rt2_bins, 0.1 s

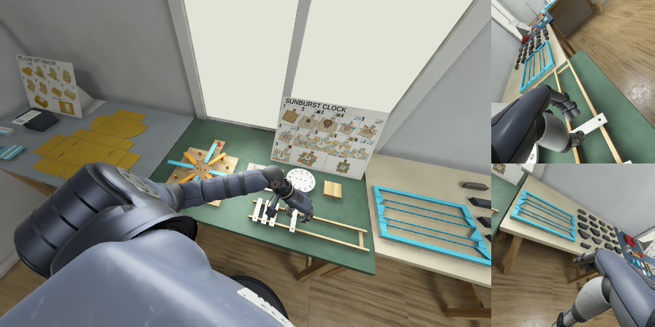R 351 -481 242, 0 0 -100, 100 0 0, 96, tips 15 -12 123, 21 106 124, 4 106 125, -13 107 122, -28 104 102. L 433 70 53, 2 -5 -100, -38 93 -5, 24, tips 15 -27 125, 24 -67 126, 6 -66 125, -10 -40 66, -21 -39 60. Base. Head 39 52. Camera 109 47 704, 48 39 -78, 63 -78 0

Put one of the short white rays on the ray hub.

0 128 128 128 128 128 128 0 128 128 128 128 128 128 128 128 128 128 128 128 128 128 128 128 129 121 128 128 127 190 128 128 128 128 128 128 128 128 128 128 128 128 128 128 128 128 128 128 128 128
